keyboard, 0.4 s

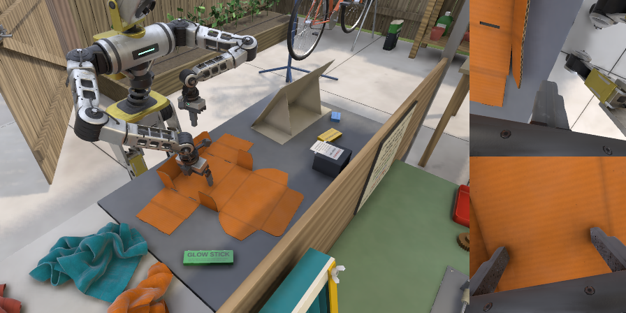R -139 842 883, 13 97 22, 86 0 -51, 108. L -173 762 1139, 3 100 -2, -85 4 52, 0. Base. Camera 1659, 0 64 77, 100 0 0

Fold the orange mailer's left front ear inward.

L> d1 f9 s1 k1 l2
